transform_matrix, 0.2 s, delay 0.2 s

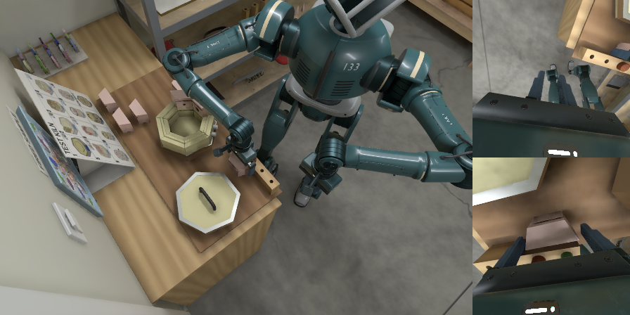R 370 -148 855, 0 1 -100, -39 -92 0, 110. L 400 113 992, 1 0 -100, -36 -93 0, 27. Base. Camera 831 69 1872, -41 -21 -89, -48 88 2
right matrix: 0.920 -0.392 -0.004 0.370 -0.392 -0.920 0.006 -0.148 -0.006 -0.004 -1.000 0.855; gripper: 0.110
left matrix: 0.932 -0.363 0.007 0.400 -0.363 -0.932 0.000 0.113 0.006 -0.002 -1.000 0.992; gripper: 0.027
base: 0.000 0.000 0.000

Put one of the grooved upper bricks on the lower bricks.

right matrix: 0.920 -0.393 -0.003 0.370 -0.393 -0.920 0.006 -0.148 -0.005 -0.004 -1.000 0.853; gripper: 0.084
